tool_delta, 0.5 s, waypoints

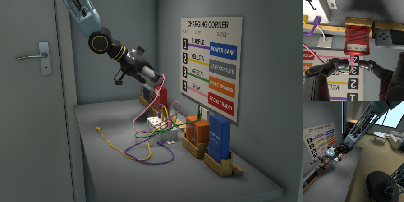R 26 242 1157, 75 61 24, -32 2 95, 23, tips 0 -24 158, 30 125 157, 0 22 160, -30 124 157. Camera 393, -1 27 96, 100 2 0

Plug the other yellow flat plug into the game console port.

R550493399500532544499t500500500i500500500m500500500r500500500
